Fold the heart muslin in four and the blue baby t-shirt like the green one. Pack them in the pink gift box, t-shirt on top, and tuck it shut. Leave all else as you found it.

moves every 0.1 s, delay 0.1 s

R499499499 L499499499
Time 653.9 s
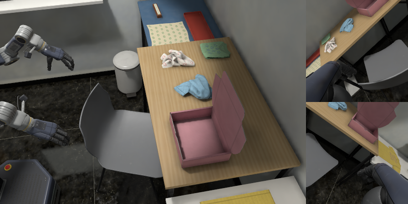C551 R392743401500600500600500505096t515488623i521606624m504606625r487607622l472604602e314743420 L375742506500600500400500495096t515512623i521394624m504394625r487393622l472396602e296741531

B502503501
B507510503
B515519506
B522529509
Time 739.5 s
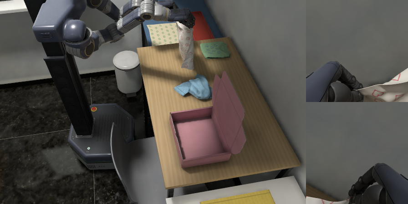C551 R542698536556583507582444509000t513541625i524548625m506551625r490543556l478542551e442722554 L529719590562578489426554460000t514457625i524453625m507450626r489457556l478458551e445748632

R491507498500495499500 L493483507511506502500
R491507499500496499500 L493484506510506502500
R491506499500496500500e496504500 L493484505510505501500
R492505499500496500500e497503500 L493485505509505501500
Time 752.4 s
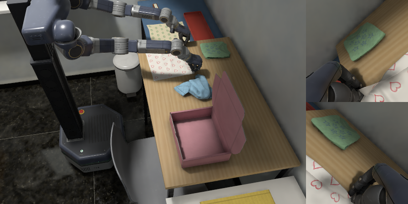C551 R556777540504600501596495526000t513543624i524551625m506554624r490542558l478541552e451729535 L545777601504600500400504491000t514454624i525449625m506448626r490458558l478459553e442729624

R502500500t502474501i500522500m501520502 L502500500500500498500t501529501i499479500m500479499
R503499500501500498500t500485501i499512500m500510501r500500502l500500502 L502499500t500517501i499488500m499490499r500500502l500501503
R503499500t500496500i499503500m500502500l501500502 L502500500500500498500t500505500i499497500m500496500
R502500499501500498500r500500502 L503499500m500501500r500500502
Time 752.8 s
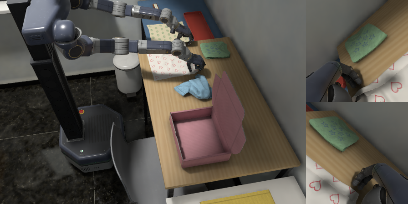C551 R558777541507600502596493526039t515520624i524574625m506574625r490541563l478540557e452729534 L547777601507600501401507491039t515480624i524426625m506426625r490459563l479461559e442730624

R502499499i500499500r500500502l501500502 L503499500500499498500i500501500r500500502
R502499500500500499500 L503499500
R503499501500500498500r500499501l500500501 L502500500500500499500r500501501
R503500500 L502499500500500498500
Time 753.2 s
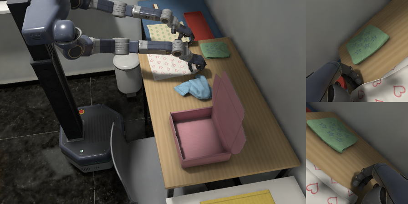C551 R559777541509600502596491526037t515521624i523573625m506573625r490541565l479539559e453729534 L549778601509600501401509491037t516479624i524427625m506427625r490459565l478461559e442729623

L501499500
hold
hold
hold
R495495501501498499500 L499498499501502499500
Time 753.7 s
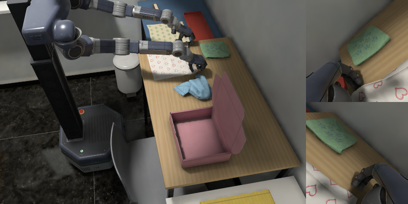C551 R560778541510599503596490526037t515521624i523573625m506573625r490540566l478539559e453728533 L550778601511599501401511491037t516479624i524427625m506427625r490460566l478461559e442729623

R491490503501497497500 L500497499501504499500
R488487505501495497500 L501496500500505498500
R486485506501494497500 L502495500500506497500
R487485509501493496500 L502496499500506498500
